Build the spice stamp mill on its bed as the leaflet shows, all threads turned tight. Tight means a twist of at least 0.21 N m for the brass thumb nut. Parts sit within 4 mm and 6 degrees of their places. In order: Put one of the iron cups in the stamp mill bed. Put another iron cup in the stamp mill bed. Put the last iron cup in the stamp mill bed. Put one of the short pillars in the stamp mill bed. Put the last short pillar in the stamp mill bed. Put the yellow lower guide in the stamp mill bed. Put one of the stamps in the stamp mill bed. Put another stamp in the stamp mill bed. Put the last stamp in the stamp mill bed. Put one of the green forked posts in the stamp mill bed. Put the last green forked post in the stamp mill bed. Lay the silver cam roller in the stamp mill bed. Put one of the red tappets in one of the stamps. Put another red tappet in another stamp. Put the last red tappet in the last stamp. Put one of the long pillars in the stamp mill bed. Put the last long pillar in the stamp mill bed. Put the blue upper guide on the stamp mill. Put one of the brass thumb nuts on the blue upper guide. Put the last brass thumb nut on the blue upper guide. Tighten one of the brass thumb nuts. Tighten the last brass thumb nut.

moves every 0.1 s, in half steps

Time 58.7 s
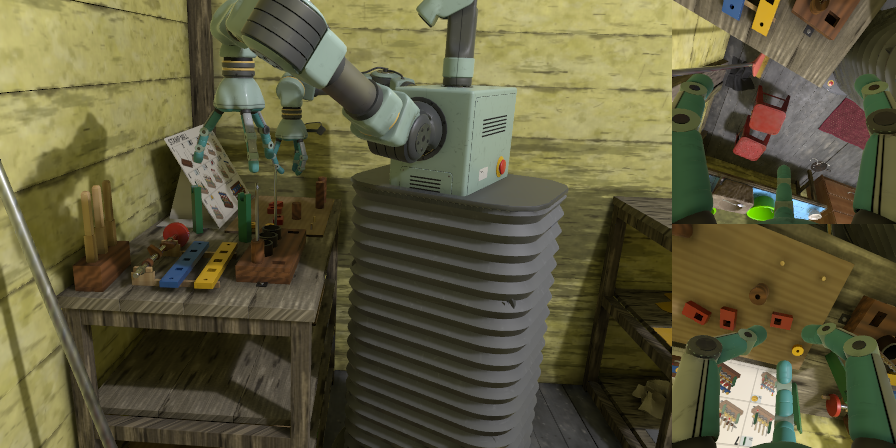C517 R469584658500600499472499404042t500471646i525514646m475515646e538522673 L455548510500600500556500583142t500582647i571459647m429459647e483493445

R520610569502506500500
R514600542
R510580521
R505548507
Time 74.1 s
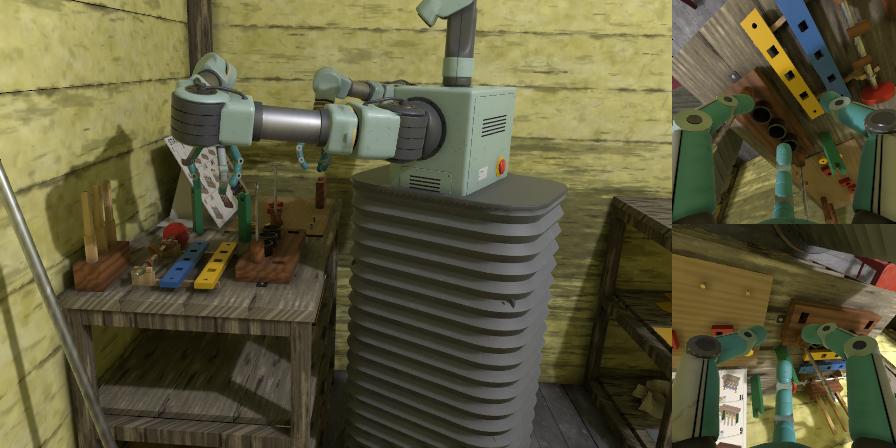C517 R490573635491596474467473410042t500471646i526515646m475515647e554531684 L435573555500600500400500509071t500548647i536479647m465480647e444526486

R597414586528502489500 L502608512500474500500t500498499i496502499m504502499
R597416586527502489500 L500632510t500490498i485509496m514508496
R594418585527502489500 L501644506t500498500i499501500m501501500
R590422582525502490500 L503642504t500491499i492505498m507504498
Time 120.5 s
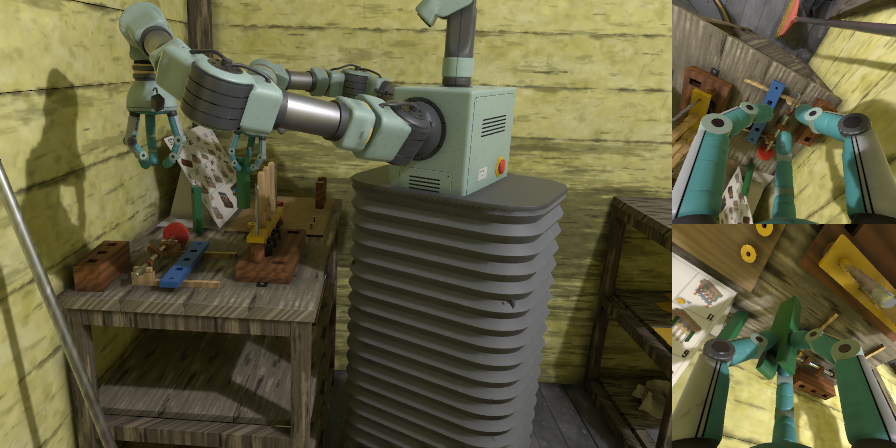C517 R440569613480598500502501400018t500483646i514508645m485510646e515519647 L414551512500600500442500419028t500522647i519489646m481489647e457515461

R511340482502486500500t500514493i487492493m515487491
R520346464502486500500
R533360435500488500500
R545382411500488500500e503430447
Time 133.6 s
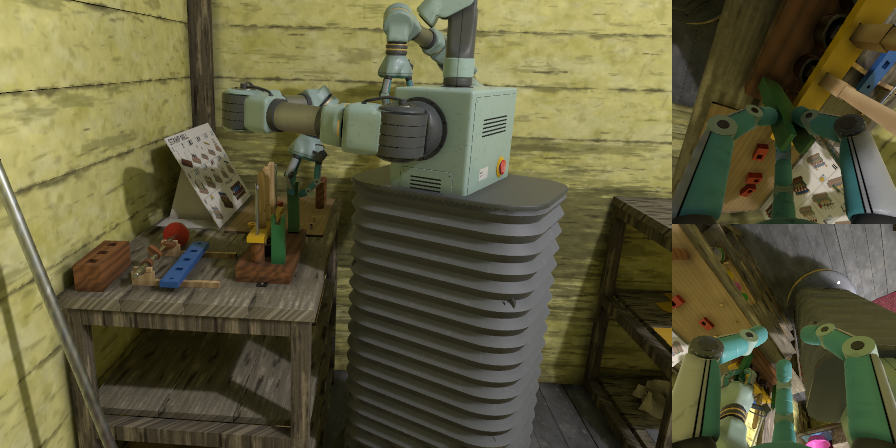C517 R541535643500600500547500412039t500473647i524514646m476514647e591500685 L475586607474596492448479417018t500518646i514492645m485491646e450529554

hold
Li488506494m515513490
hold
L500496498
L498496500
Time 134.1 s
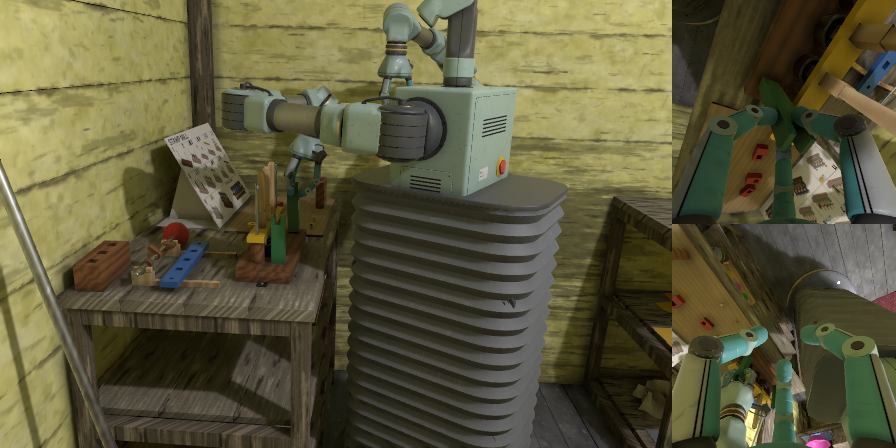C517 R540535643500600500547500412039t500473647i524514646m476514647e591499685 L475586607474596492448479417018t500518646i514492645m485491646e450529554

hold
hold
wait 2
L503498495503502504500
L505498493505502505500
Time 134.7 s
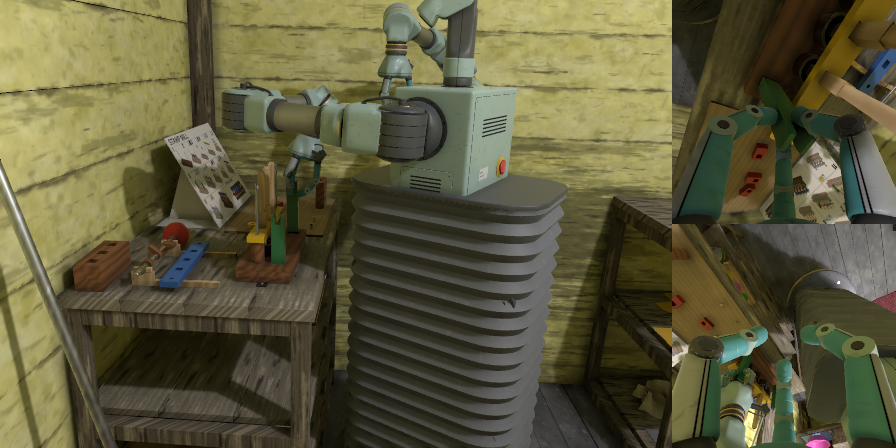C517 R540535643500600500547500412039t500473647i524514646m476514647e591499685 L474586607473596492448479418018t500518646i514492645m485491646e450529554

L507502493505502505500
L503506493
L501512496
L499512496
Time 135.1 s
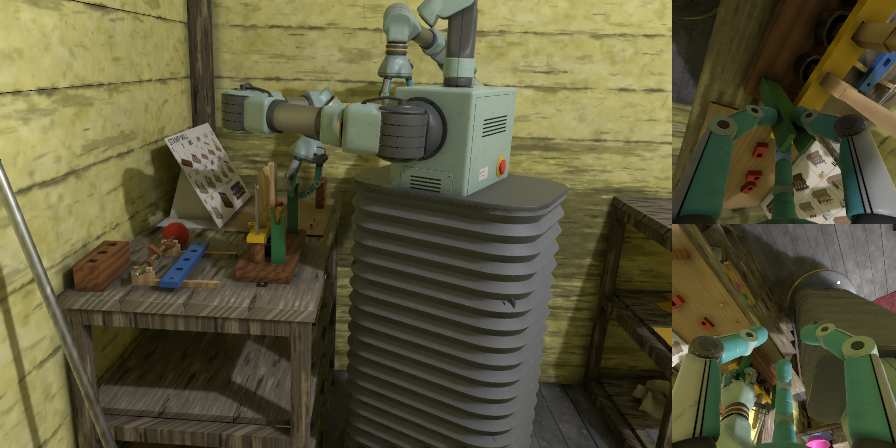C517 R540535643500600500547500412039t500473647i524514646m476514647e591499685 L475587607471596494447479418018t500518646i514492645m485491646e450530554

L502512498
L502512498
L502512498
L501512496
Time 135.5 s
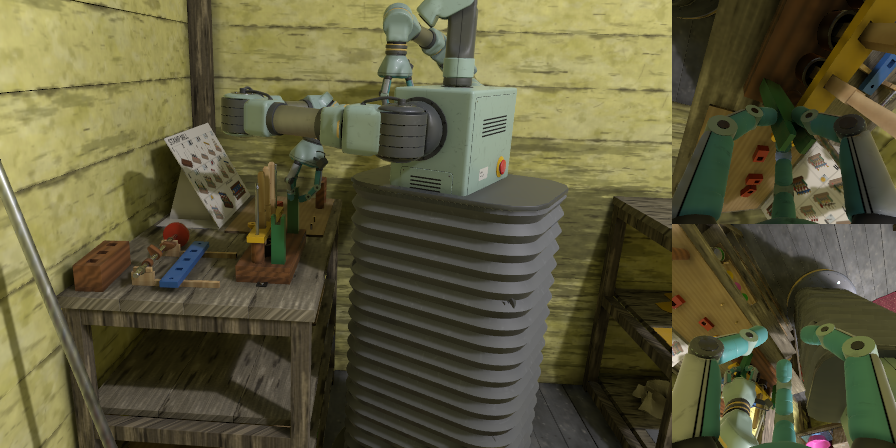C517 R540535643500600500547500412039t500473647i524514646m476514647e591499685 L475590607471596494447479418018t500518646i514492645m485491646e450532554

L501512496
L502512498
L500512498
L500508498
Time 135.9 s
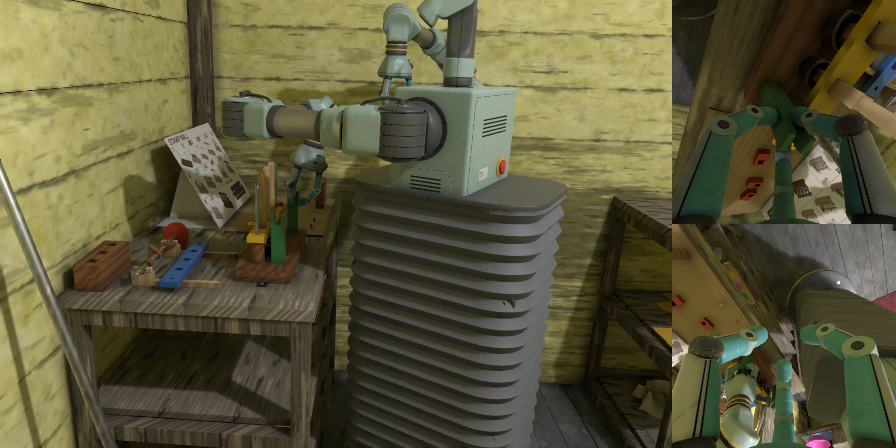C517 R540535643500600500547500412039t500473647i524514646m476514647e591499685 L475593607471596494447479418018t500518646i514492645m485491646e450534554

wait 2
Lt500490495i492504496m512510493
Lt500497499i497501499m504504498
Lt500501500i501500500m499500500
L502490498500502500500t500502500i502499500m498499500
L500460498500506498500t500503500i503498500m498499500
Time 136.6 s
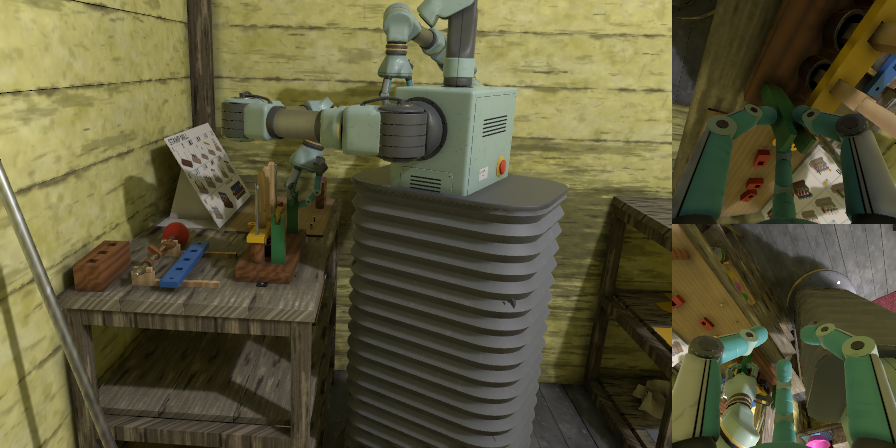C517 R540535643500600500547500412039t500473647i524514646m476514647e591500685 L475593607471596494447479418022t500520647i515491646m483490647e450534554

L500418498497512496500t500504500i504498500m497498500
L500374498497520494500t500507500i507496501m493496500
L499350496495526493500t500501500i502499501m498499500
L488340490494530491500i501500501
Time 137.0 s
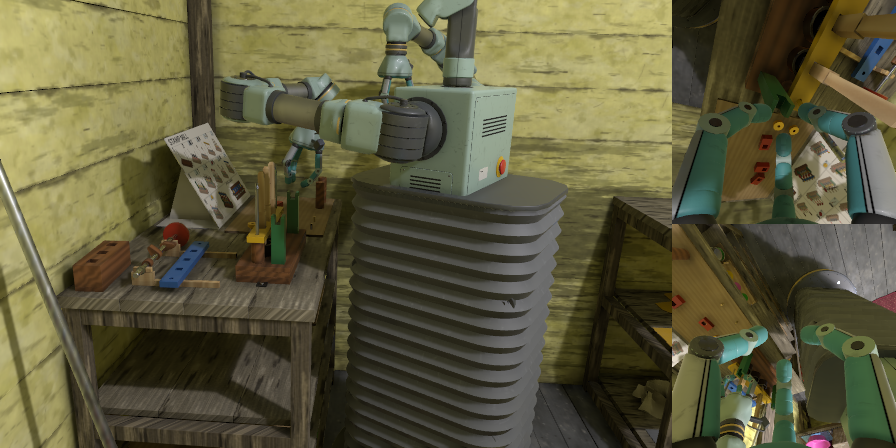C517 R540535643500600500547500412039t500473647i524514646m476514647e591499685 L475575607473596495438479424033t500525647i520488646m479487647e450521552

L473346485494532489500
L440378472494532489500
L411420459494530491500
L383478446494530491500
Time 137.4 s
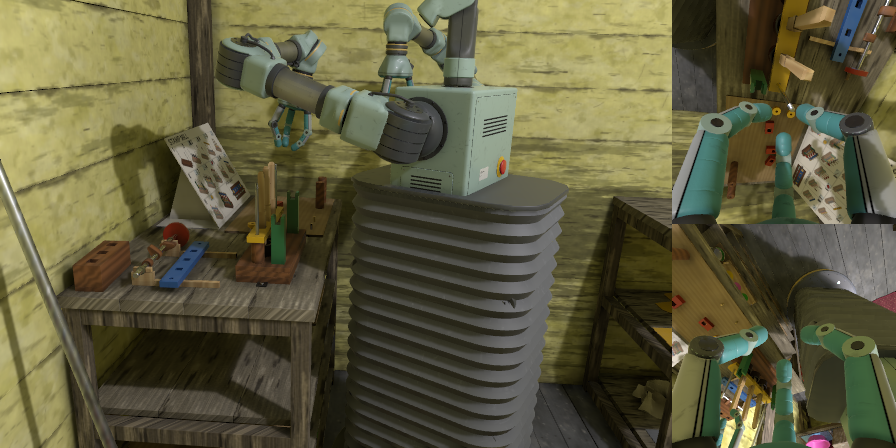C517 R541535643500600500547500412039t500473647i524514646m476514647e591499685 L467553603479598496424481438030t500523647i520489647m480488647e450504542

L368522440496532491500
L361554437496534491500
L359566438496534491500
L363570439497534492500
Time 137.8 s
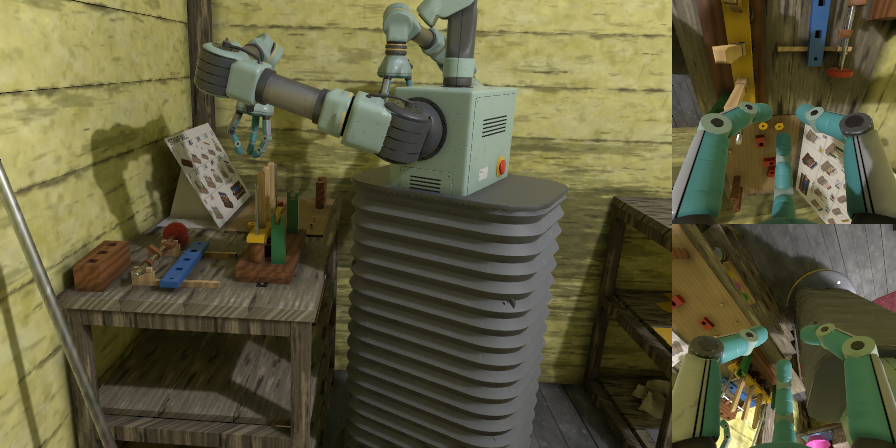C517 R540535643500600500547500412039t500473647i524514646m476514647e591500685 L443560593484599498412485454030t500523647i520489647m480488647e444509525

L363570439497534492500
L365572439497534492500
L365574439499534492500
L372582442499534492500
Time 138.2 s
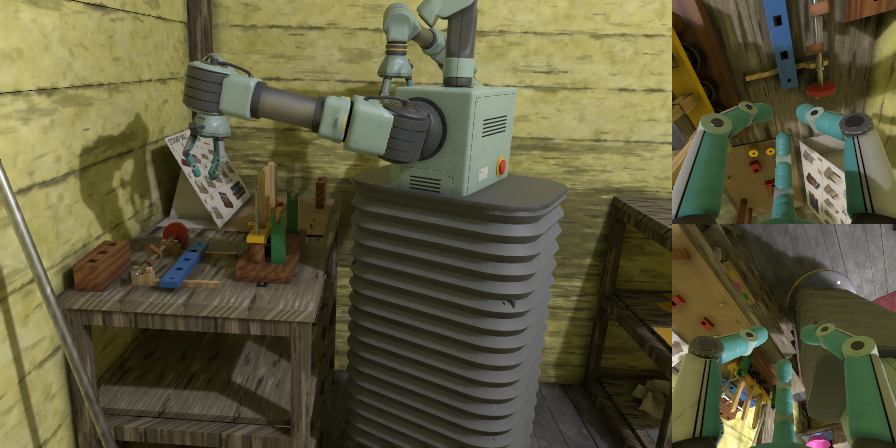C517 R540535643500600500547500412039t500473647i524514646m476514647e591500685 L419573583490599498404490473030t500523647i520489647m480488647e441517515

L379592446499534492500
L399610455499534492500
L420620463501534494500
L451614476501528496500
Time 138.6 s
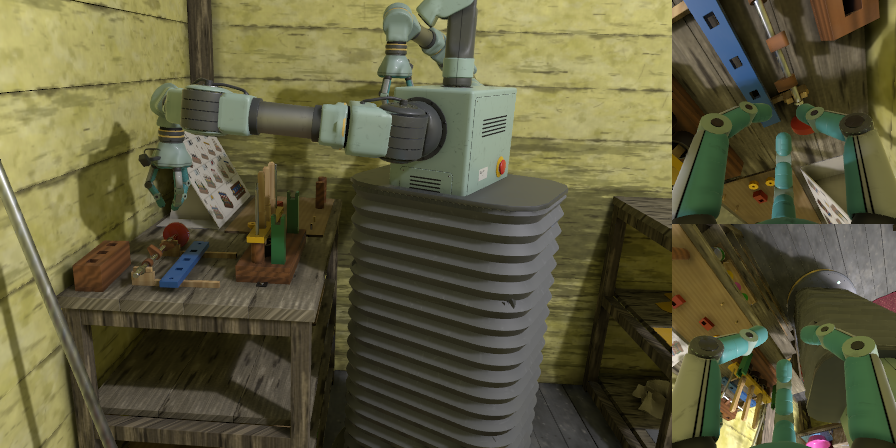C517 R540535643500600500547500412039t500473647i524514646m476514647e591500685 L400591574495600499400495493030t500523647i520489647m480488647e440528514

L476592488502520498500
L495554497
L502522500
hold
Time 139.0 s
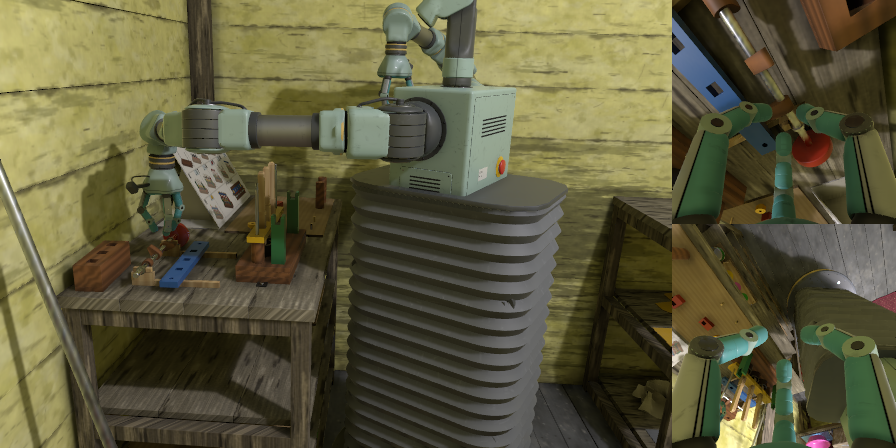C517 R540535643500600500547500412039t500473647i524514646m476514647e591500685 L397604573497600500400497502030t500523647i520489647m480488647e440536515

hold
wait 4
L504496499
hold
hold
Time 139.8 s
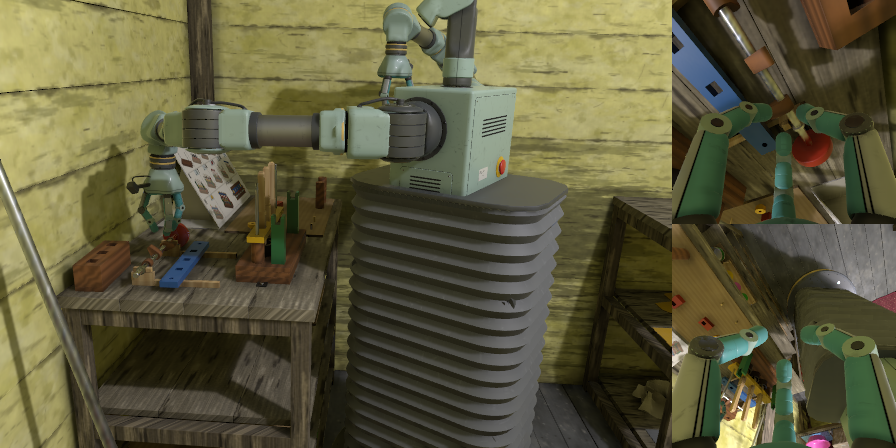C517 R540535643500600500547500412039t500473647i524514646m476514647e591500685 L397604573496600500400496502030t500523647i520489647m480488647e440536515

hold
L504512499
L504528501
L504536501
L502532500
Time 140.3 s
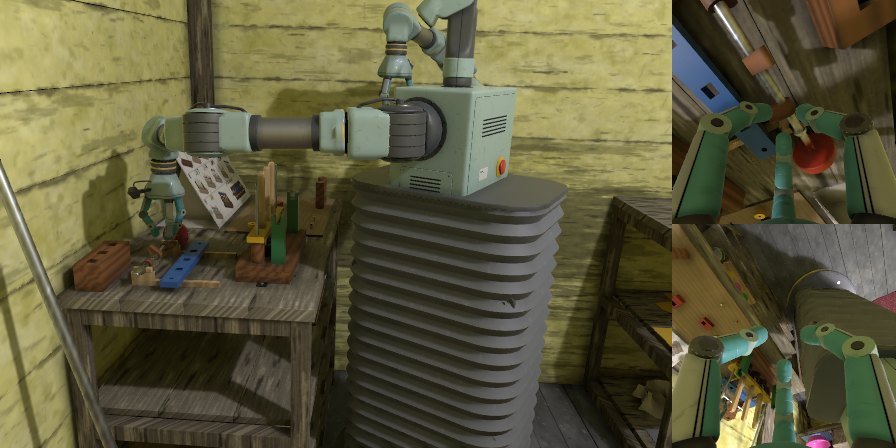C517 R540535643500600500547500412039t500473647i524514646m476514647e591500685 L397608573497600500400497502030t500523647i520489647m480488647e440538516

L502530498
L502526498t500496500i496502500m503502500
L504520497t500495500i495502500m504503500
L502510500t500495500i495503500m504503500
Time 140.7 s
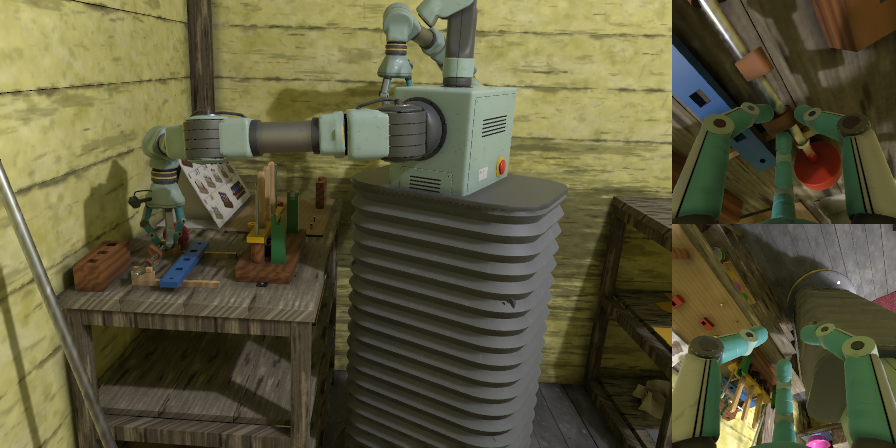C517 R540535643500600500547500412039t500473647i524514646m476514647e591500685 L397613573497600500400497502024t500520647i517490647m482489647e440541516

Lt500495500i495503500m504503500
L502500500t500501500i499501500m505503500
Lt500501500
Lt500493497i492505496m506504496
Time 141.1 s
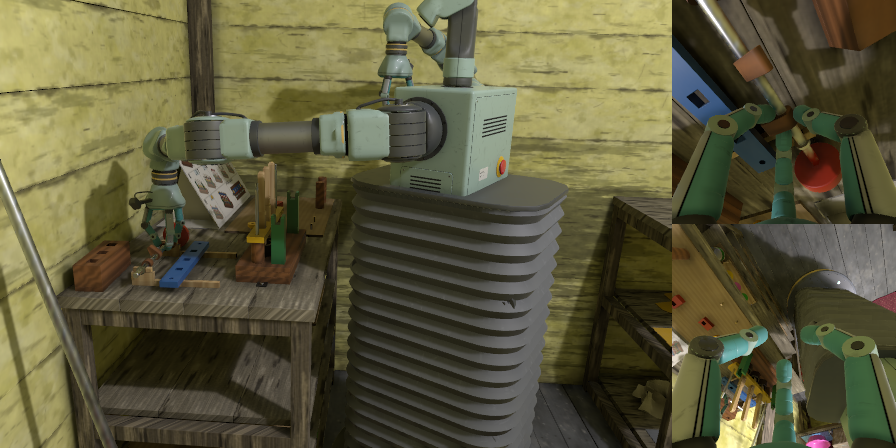C517 R540535643500600500547500412039t500473647i524514646m476514647e591500685 L397613573496600500400496502021t500519647i517491648m485491648e440541516

Lt500483493i480511489m516509490
Lt500476487i471516480m525515481
Lt500476486i470517478m527516480
hold
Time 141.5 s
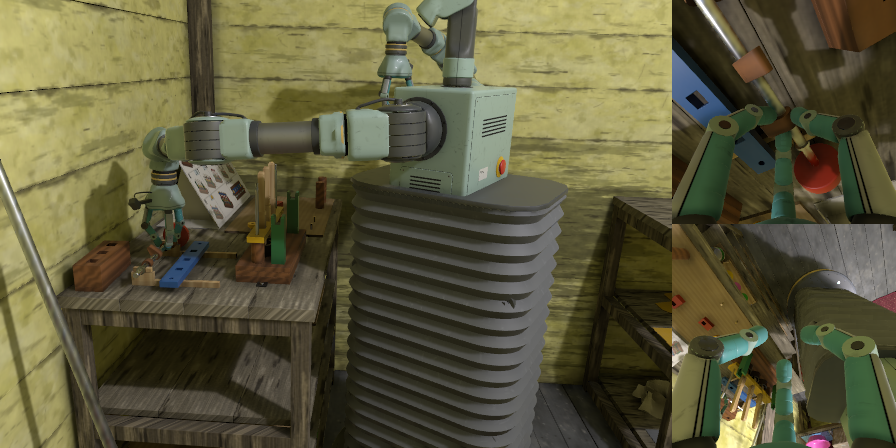C517 R540535643500600500547500412039t500473647i524514646m476514647e591500685 L397613573496600500400496502017t500516646i514491647m486491646e440541516

Lt500477487
L504492497
L506462497498502502500
L508424499499502506500
L519380505502502510500
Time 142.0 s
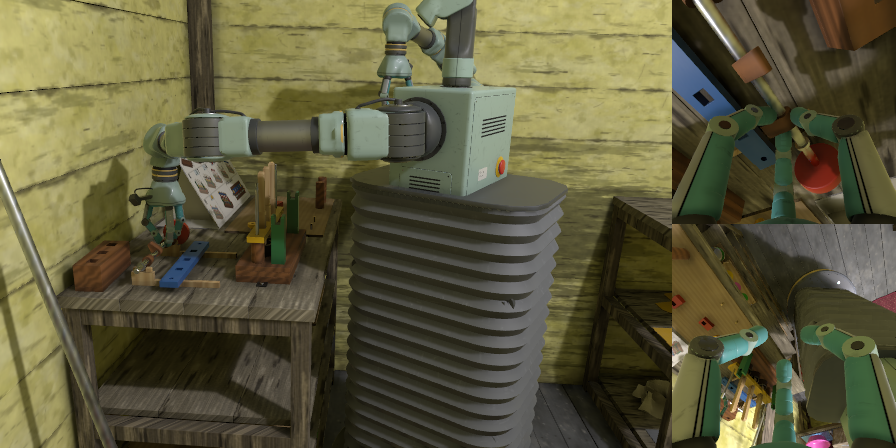C517 R540535643500600500547500412039t500473647i524514646m476514647e591500685 L397609573495600499400495503017t500516646i514491647m486491646e440538515

L540356509502500514500
L566352515503500516500
L587362519501502516500
L606382524501502516500
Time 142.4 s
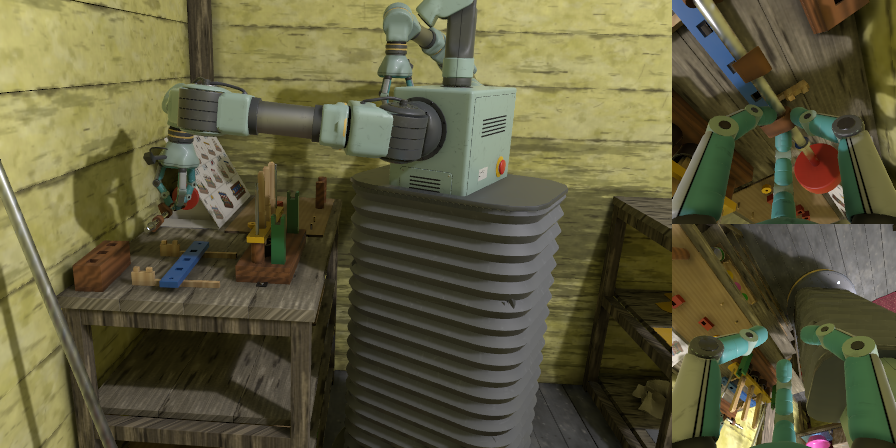C517 R540535643500600500547500412039t500473647i524514646m476514647e591499685 L406585575486599501401486503017t500516646i514491647m486491646e440524509

L619396528500502514500
L629408530500500514500e509450515
L635414531500502514500e510452531
L638418534501502516500e512450543
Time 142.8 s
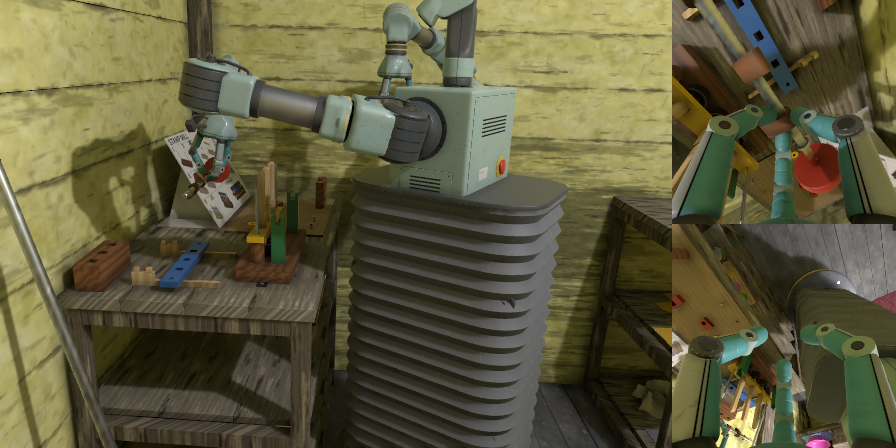C517 R540535643500600500547500412039t500473647i524514646m476514647e591499685 L427569581477597501403477504017t500516646i514491647m486491646e442514509

L638420534501502516500e518438556
L640422534501500516500
L640426532500502514500i471519478m526517480
L640446532500502514500
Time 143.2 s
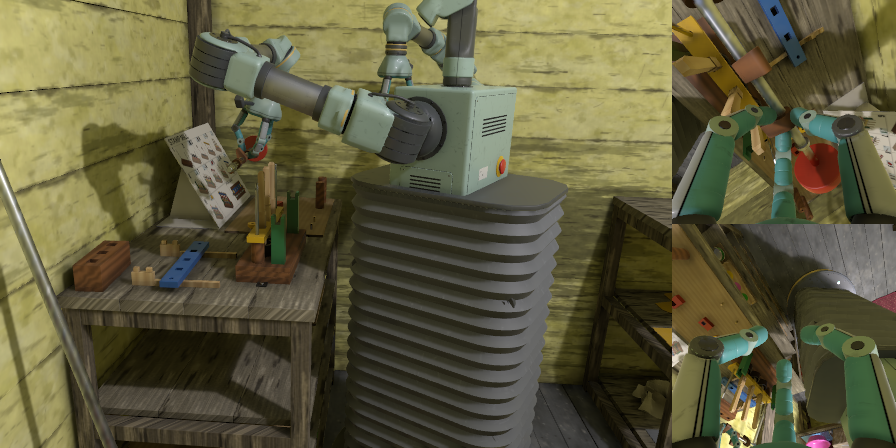C517 R540535643500600500547500412039t500473647i524514646m476514647e591499685 L451555587467594502406467505017t500516646i514491647m486491646e446503520

L633476529500502514500
L612530525500500514500
L584576518500500512500
L550618509500502512500
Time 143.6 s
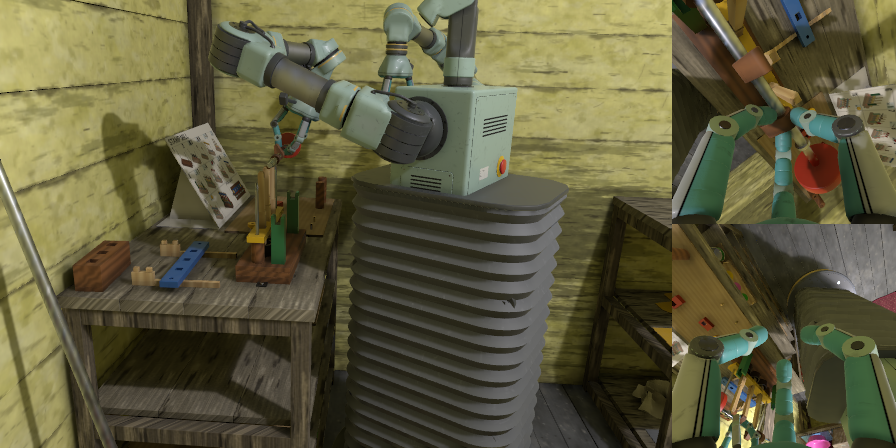C517 R541535643500600500547500412039t500473647i524514646m476514647e591499685 L471558592458591502409458505017t500516646i514491647m486491646e451500537

L525634504502502512500
L510620498502502512500
L506592497
L504550497
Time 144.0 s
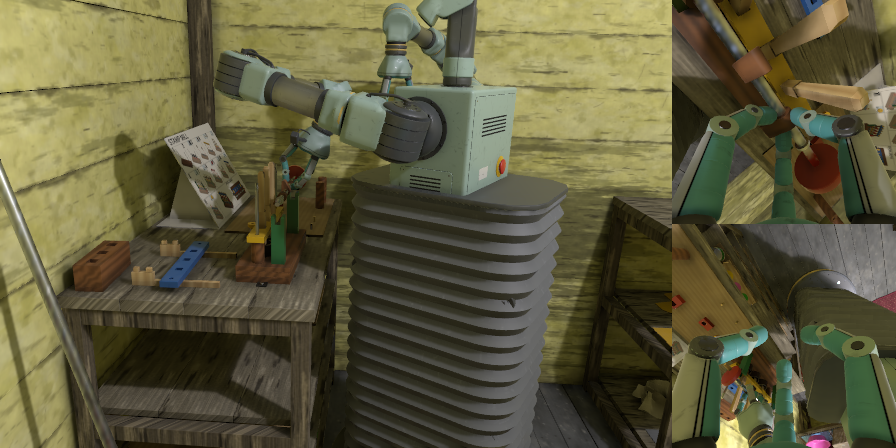C517 R540536643500600500547500412039t500473647i524514646m476514647e591499685 L474579593452588503412452506017t500516646i514491647m486491646e450512547

L504520497500500502500
hold
L501496496
hold
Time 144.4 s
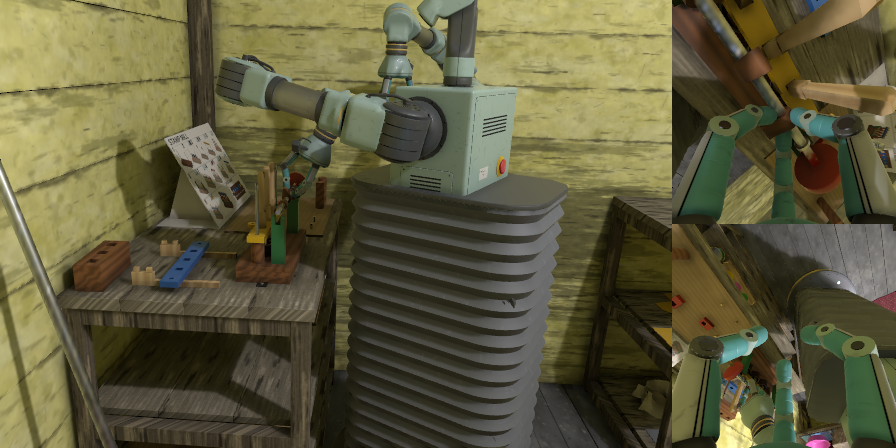C517 R540535643500600500547500412039t500473647i524514646m476514647e591499685 L474582593452587503413452506017t500516646i514491647m486491646e450514548

hold
hold
L499496496
hold
L499496496
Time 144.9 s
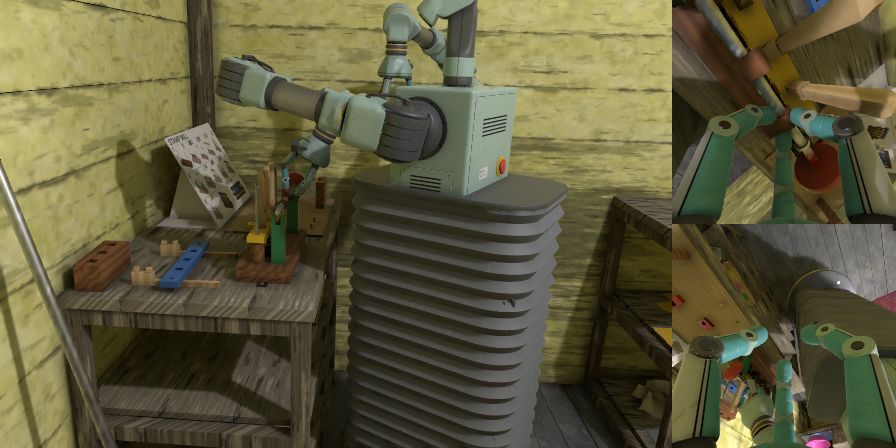C517 R540535643500600500547500412039t500473647i524514646m476514647e591499685 L474582593452588503413452506017t500516646i514491647m486491646e450514548

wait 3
L502496498500502500500
L504500497
L504504497
L504508497
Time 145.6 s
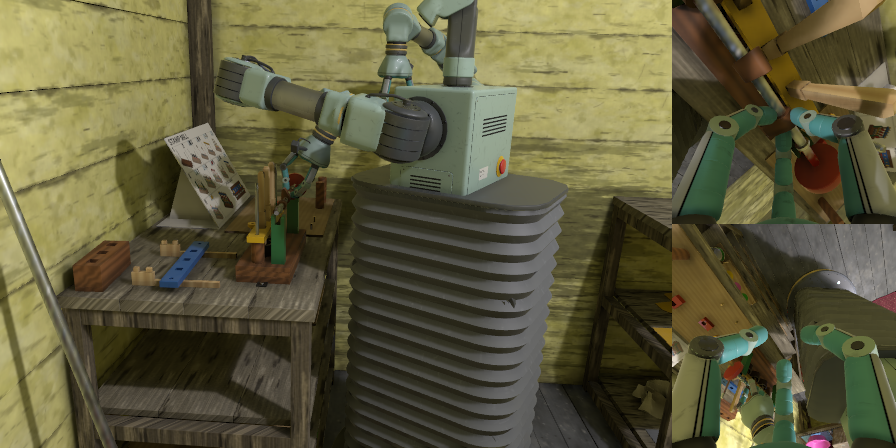C517 R540535643500600500547500412039t500473647i524514646m476514647e591499685 L474583593452588503413452507017t500516646i514491647m486491646e450515548

L502510498
L501510496
L501510496
L501510496
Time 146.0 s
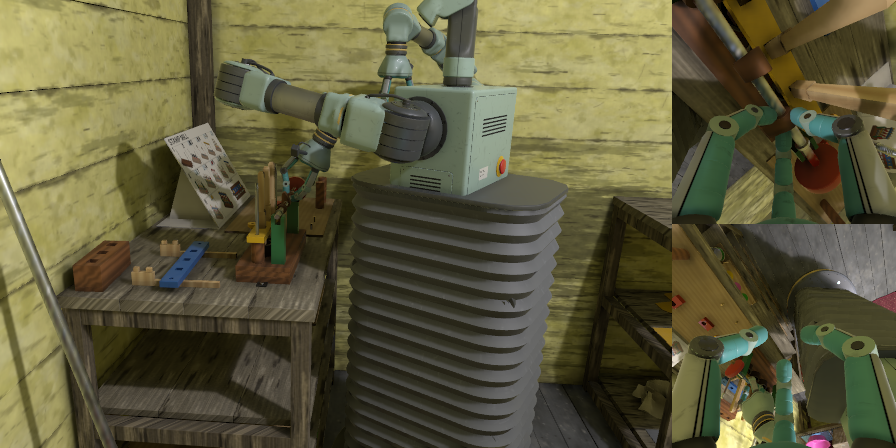C517 R540535643500600500547500412039t500473647i524514646m476514647e591499685 L474585593452588503413452507017t500516646i514491647m486491646e450516548

L502510498
L502510498
L502510498
hold
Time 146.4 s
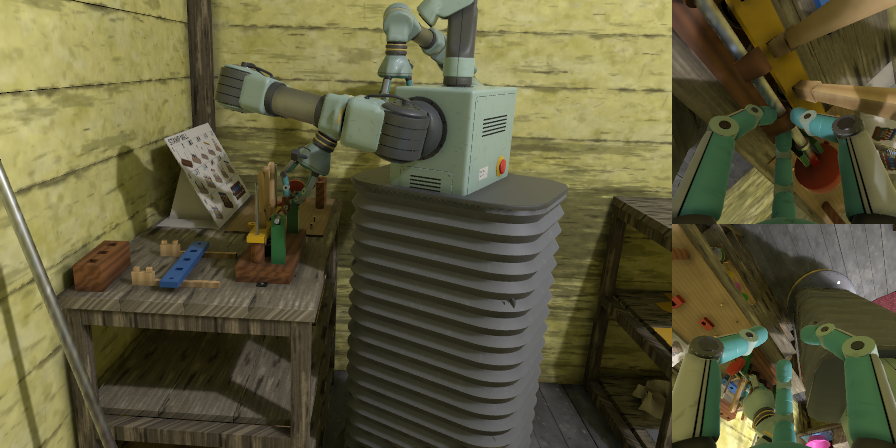C517 R540535643500600500547500412039t500473647i524514646m476514647e591499685 L474588593452588503413452507017t500516646i514491647m486491646e449518549

hold
hold
Lt501481490i475517483m523515484
L500496498t500492496i489508494m510507494
Lt500501500i501500500m499500500
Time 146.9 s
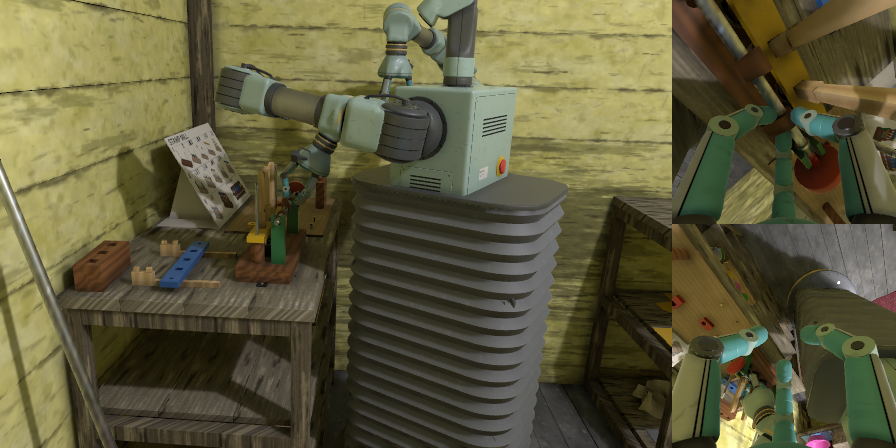C517 R540535643500600500547500412039t500473647i524514646m476514647e591499685 L474588593452588503413452507018t500517646i515491647m486491646e449519549

L500490498t500502500i501499500m498499500
L499460496t500502500i502498500m498498500
L499422494t500503500i503498500m497498500
L491382485t500506500i506497499m495497500
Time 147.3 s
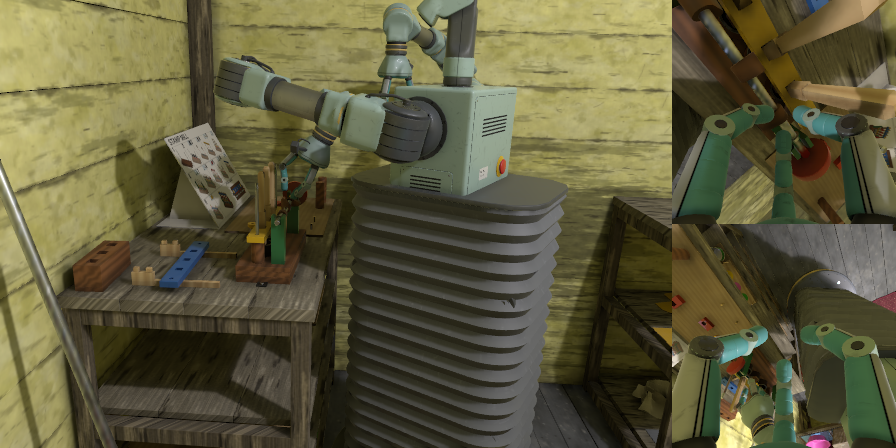C517 R540536643500600500547500412039t500473647i524514646m476514647e591499685 L474580592452588503413452507025t500520646i518489647m483489646e450515548

L483360473i505498499
L465360449499500496500
L446374424500500490500i501500500
L425406400499500484500t500501500m499500500
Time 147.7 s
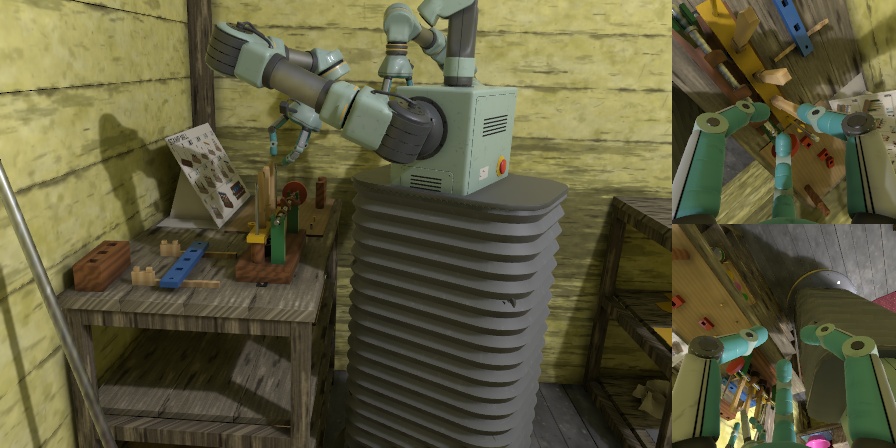C517 R541536643500600500547500412039t500473647i524514646m476514647e591499685 L467557584455589503411455507034t500524646i522487646m479487647e449499532

L412434384498500478500
L407460374498500476500
L404472371498500476500
L404480369498500476500
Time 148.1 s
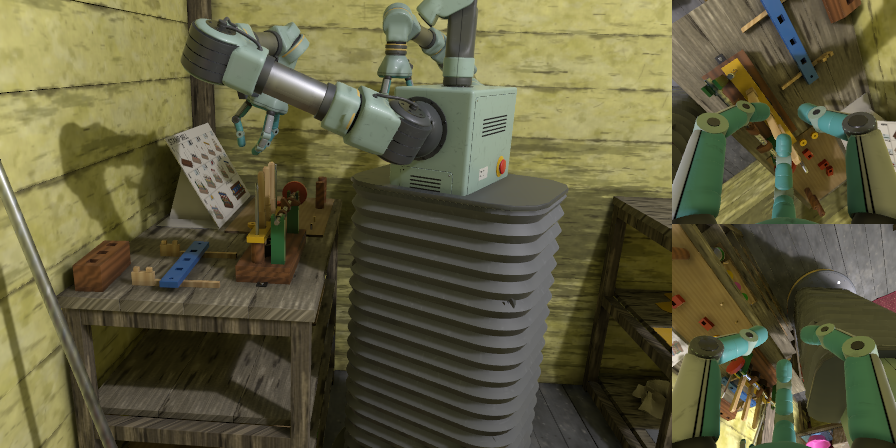C517 R540535643500600500547500412039t500473647i524514646m476514647e591500685 L451550562468595502406468507034t500525646i522487646m478487647e447500498

L404482369498500476500
L404482369498500476500
L404482371498500476500
L402484371498500476500
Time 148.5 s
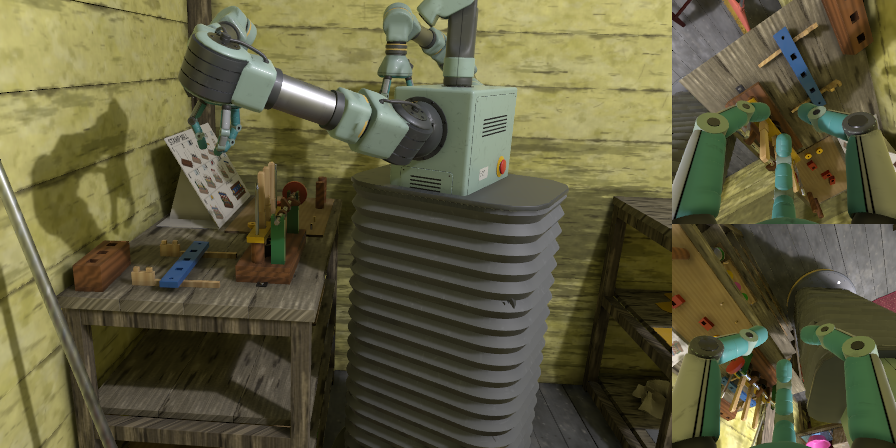C517 R540535643500600500547500412039t500473647i524514646m476514647e591500685 L434548539483599502402483507034t500525646i522487646m478487647e453506472

L404484371496500476500
L404490373496500476500
L412496382496502478500
L431514407498502486500
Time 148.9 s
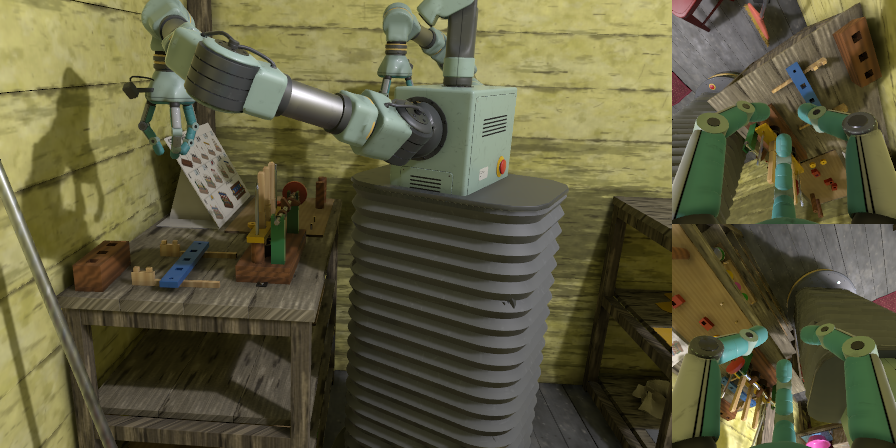C517 R540535643500600500547500412039t500473647i524514646m476514647e591499685 L418547517498600501400498508034t500525646i522487646m478487647e458509462

L454528437497500492500
L478526467498500498500
hold
hold
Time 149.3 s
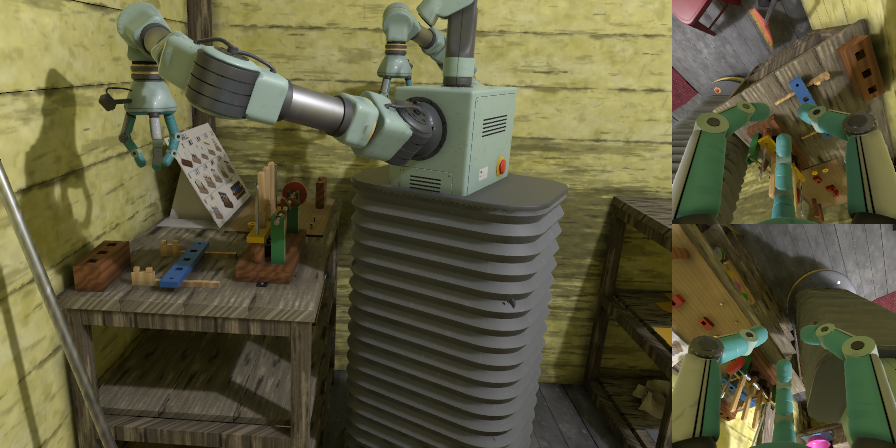C517 R540535643500600500547500412039t500473647i524514646m476514647e591499685 L414551511500600500400500508034t500525646i522487646m478487647e459511460

hold
hold
hold
L503496504
L505496503
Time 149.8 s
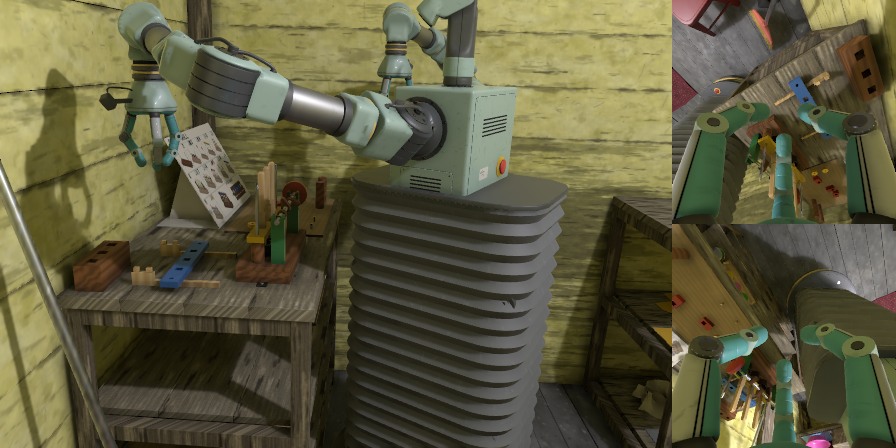C517 R540535643500600500547500412039t500473647i524514646m476514647e591499685 L414551511500600500400500508034t500525646i522487646m478487647e459511460

L505496503
hold
hold
hold
B501498508
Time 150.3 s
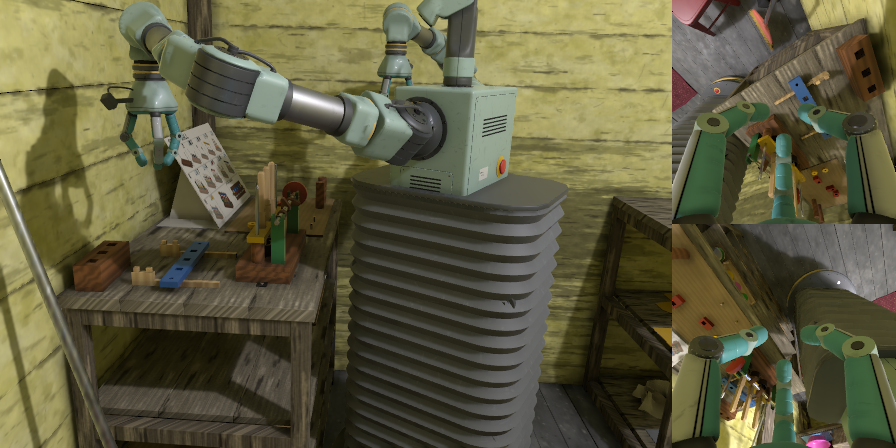C517 R540535643500600500547500412039t500473647i524514646m476514647e591499685 L414551512500600500400500508034t500525646i522487646m478487647e459511460

B502496523
B503492541
B504490556
B505488566
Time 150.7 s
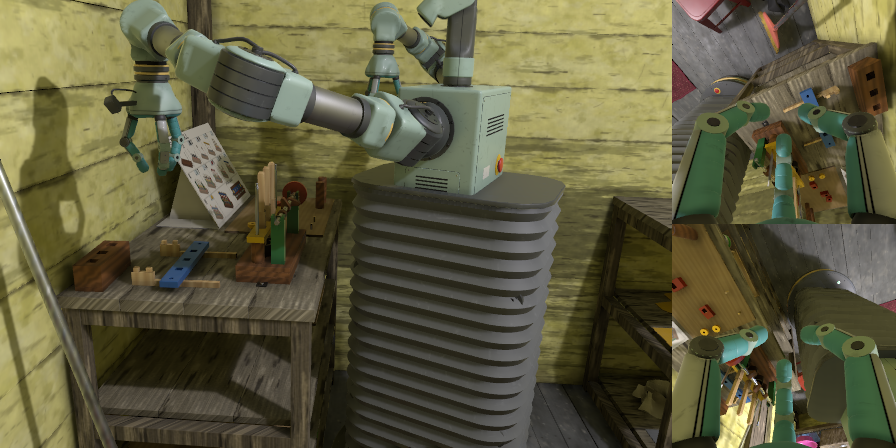C517 R530535642500600500558500418039t500473647i524514646m476514647e578499689 L421551496500600500400500496034t500525646i522487646m478487647e469511452

B505487570
B505487568
B505489561
B504491550
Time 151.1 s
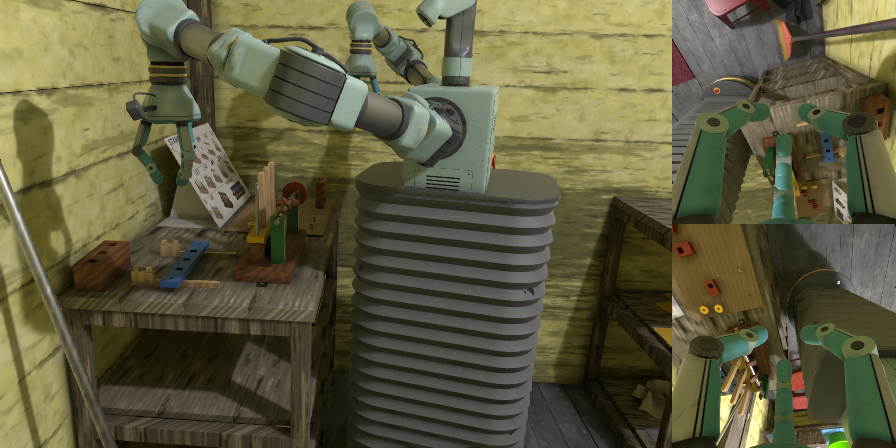C517 R514535638500600500572500430039t500473647i524514646m476514647e552499694 L434551475500600500403500477034t500525646i522487646m478487647e490511440

B502494533
B501497515
hold
hold
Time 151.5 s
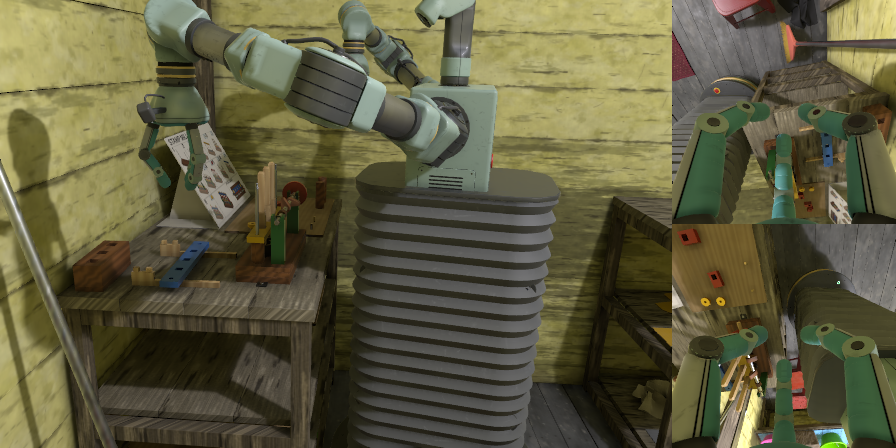C517 R511535637500600500575500433039t500473647i524514646m476514647e544499694 L438551470500600500404500473034t500525646i522487646m478487647e497511437

hold
hold
R483520517500494500500t500496500i503502500m497502500
R460546536500486500500
R434574554500480500500
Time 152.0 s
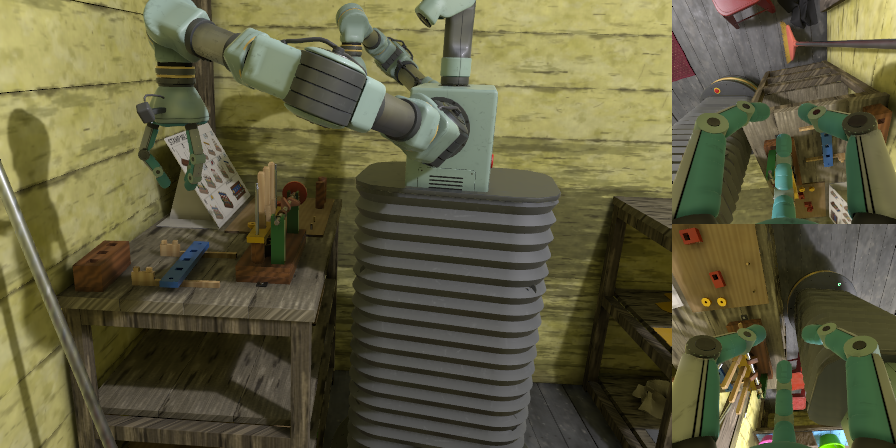C517 R508538639500600500577500436044t500470647i526515646m474515647e544501695 L438551470500600500404500473034t500525646i522487646m478487647e497511437

R420588567500476500500
R413596572500472500500
R410598575500472502500
R410598575500472502500
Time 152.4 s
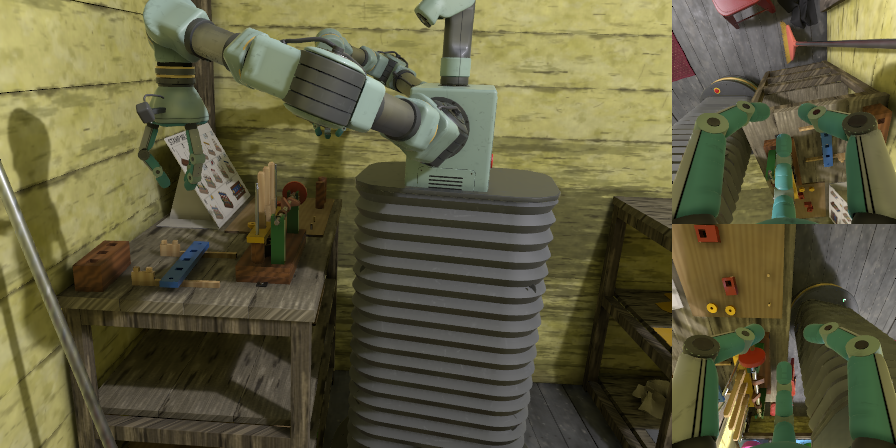C517 R493555651501600500586499449046t500469647i527516646m473516647e543511698 L437551471500600500404500473034t500525646i522487646m478487647e497511437

R410598575500472502500
R409598573500472502500
R409600573500472502500
R409598573500472502500
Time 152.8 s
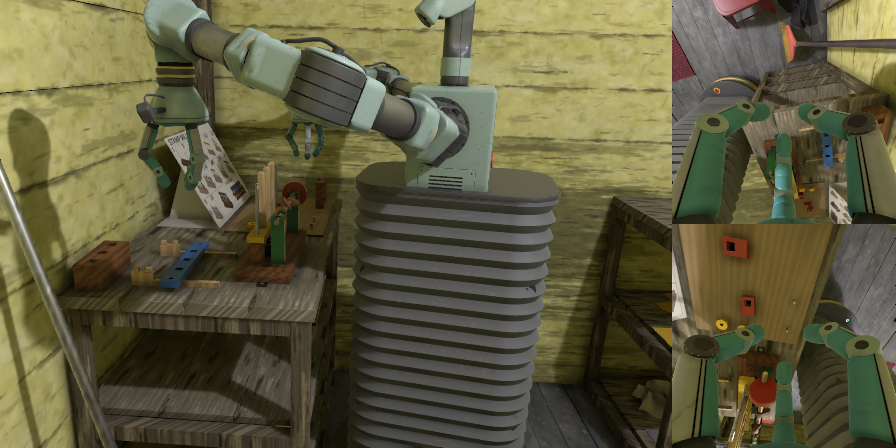C517 R477572663501600500593499463047t500469647i527516646m473516647e538519698 L437551471500600500404500473034t500525646i522487646m478487647e497511437

R409598573500470502500
R411600571500470502500
R415604568500472502500
R423612560500472502500
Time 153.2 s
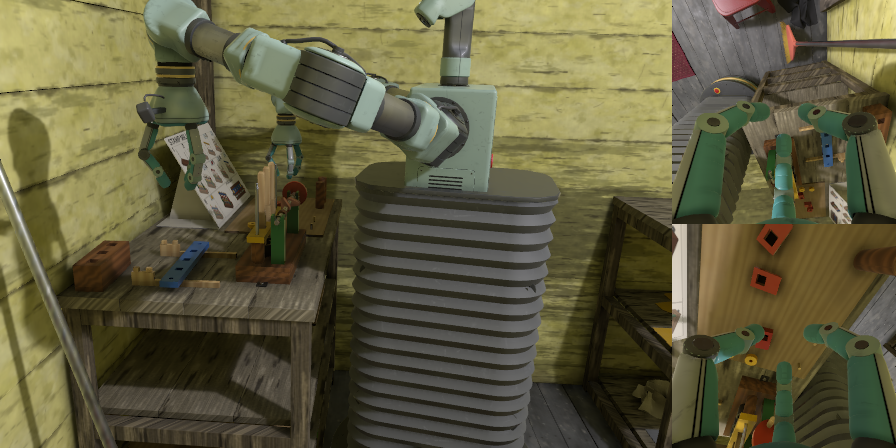C517 R461590676501600499598499480047t500469647i527516646m473516647e529527694 L437551471500600500404500473034t500525646i522487646m478487647e497511437

R434614552501474504500
R457602534501478504500
R477580518501486504500
R493546505
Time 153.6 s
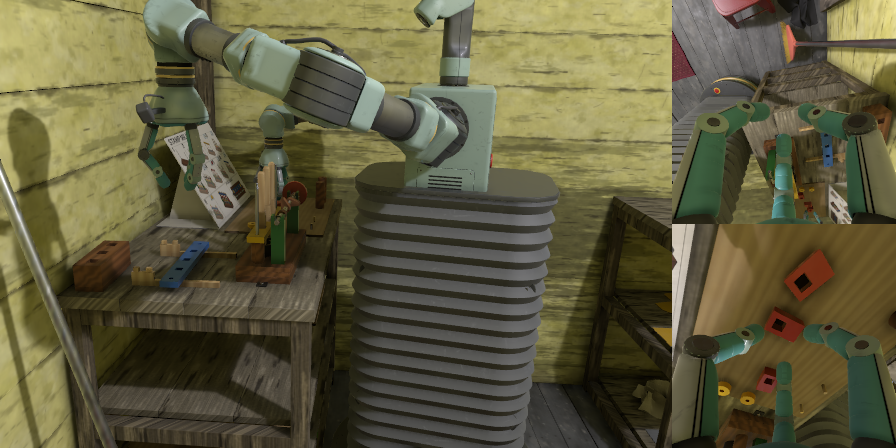C517 R452609683501600500600499494047t500469647i527516646m473516647e521537690 L437551471500600500404500473034t500525646i522487646m478487647e497511437

R498520500500498502500
hold
hold
hold
